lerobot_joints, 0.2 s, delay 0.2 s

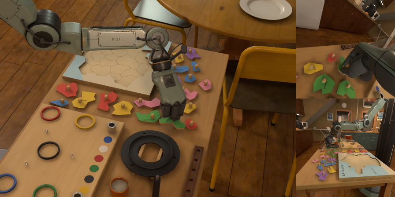R joints -11 34 55 -36 -80 78, 742 9 51, 0 0 -100, 44 -90 1, 0, tips 19 44 148, 22 70 150, 8 53 85, -13 49 75. Torso joints 682. Base. Camera 690 -954 1019, -2 73 -68, 100 7 4
{"j1.pos": -10.8, "j2.pos": 34.1, "j3.pos": 55.3, "j4.pos": -36.4, "j5.pos": -80.3, "j6.pos": 78.4, "grip.pos": 0, "thumb_x.pos": 19.3, "thumb_y.pos": 43.5, "thumb_z.pos": 148.2, "index_x.pos": 21.5, "index_y.pos": 69.5, "index_z.pos": 149.7, "middle_x.pos": 8.0, "middle_y.pos": 52.8, "middle_z.pos": 85.3, "ring_x.pos": -13.0, "ring_y.pos": 48.6, "ring_z.pos": 75.3, "t1.pos": 681.6, "forward.pos": 0.0, "left.pos": 0.0, "turn_left.pos": 0.0}

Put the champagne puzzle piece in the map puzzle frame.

{"j1.pos": -18.5, "j2.pos": 27.7, "j3.pos": 69.7, "j4.pos": -37.4, "j5.pos": -88.5, "j6.pos": 75.4, "grip.pos": 0, "thumb_x.pos": 20.4, "thumb_y.pos": 52.3, "thumb_z.pos": 145.8, "index_x.pos": 22.5, "index_y.pos": 61.2, "index_z.pos": 147.1, "middle_x.pos": 8.1, "middle_y.pos": 52.9, "middle_z.pos": 78.5, "ring_x.pos": -13.0, "ring_y.pos": 49.7, "ring_z.pos": 70.2, "t1.pos": 681.6, "forward.pos": 0.0, "left.pos": 0.0, "turn_left.pos": 0.0}
